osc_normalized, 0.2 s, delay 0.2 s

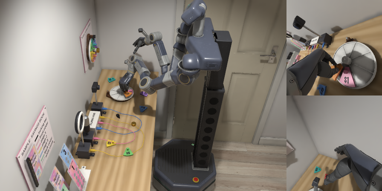R 435 -305 1104, 64 5 -77, 9 -100 0, 96, tips 15 -12 123, 21 106 124, 4 106 125, -13 107 122, -28 104 102. L 484 -98 871, -11 9 -99, -76 -64 2, 0, tips 15 -37 125, 16 -58 126, 7 -45 63, -10 -43 56, -22 -42 51. Base. Camera 242 1578 2148, 5 -79 -62, -100 -7 1

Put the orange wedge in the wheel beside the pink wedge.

[0.000, 0.000, 0.000, 0.000, 0.000, 0.000, -1.00, 0.000, 0.000, 0.000, 0.000, 0.000, 0.000, 0.000, 0.000, 0.000, 0.000, 0.000, 0.000, 0.000, 0.000, 0.000, 0.000, 0.000, -0.008, -0.001, -0.015, 0.021, 1.00, 0.000, 0.000, 0.000, 0.000, 0.000, 0.000, 0.000, 0.000, 0.000, 0.000, 0.000, 0.000, 0.000, 0.000, 0.000, 0.000, 0.000, 0.000]
